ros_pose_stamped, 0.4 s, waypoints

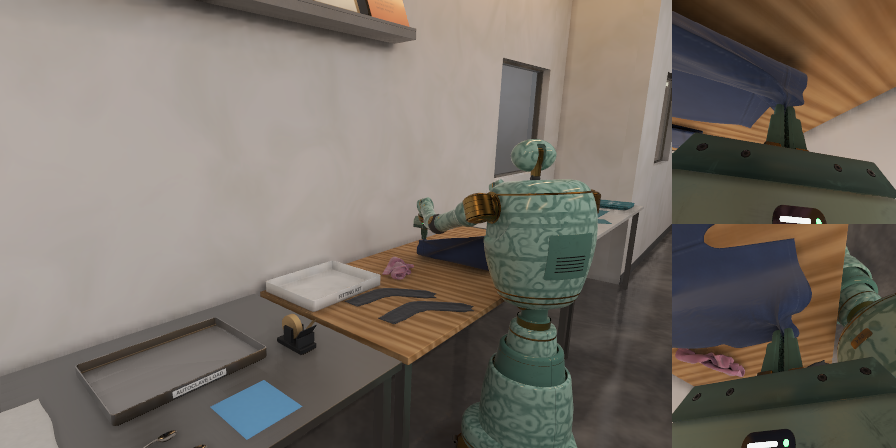R 377 -25 218, -12 18 -98, -84 -54 0, 4. L 716 160 124, 38 -18 -91, 58 81 8, 3. Base. Camera -1367 1128 706, 95 -22 -22, -22 -97 -1
right_pose: {position: {x: 0.3765, y: -0.0249, z: 0.2182}, orientation: {x: -0.871, y: 0.478, z: 0.097, w: 0.053}}
right_gripper: {position: 0.0036}
left_pose: {position: {x: 0.7158, y: 0.1596, z: 0.1237}, orientation: {x: 0.305, y: 0.927, z: -0.028, w: 0.215}}
left_gripper: {position: 0.0028}
base: {forward: 0.0000, left: 0.0000, turn_left: 0.000}

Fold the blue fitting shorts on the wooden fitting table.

right_pose: {position: {x: 0.3976, y: -0.0584, z: 0.2402}, orientation: {x: -0.869, y: 0.477, z: 0.113, w: 0.061}}
right_gripper: {position: 0.0024}
left_pose: {position: {x: 0.7238, y: 0.1496, z: 0.1317}, orientation: {x: 0.304, y: 0.927, z: -0.027, w: 0.217}}
left_gripper: {position: 0.0025}
